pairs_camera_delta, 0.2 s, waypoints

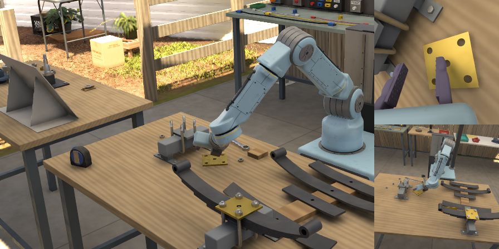R 88 87 1875, -15 38 91, 97 21 7, 46. Camera 824, -7 -93 -37

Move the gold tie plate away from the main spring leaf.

position x=+0 y=+6 z=+4 rotation rx=+0.3 ry=-0.3 rz=+0.1
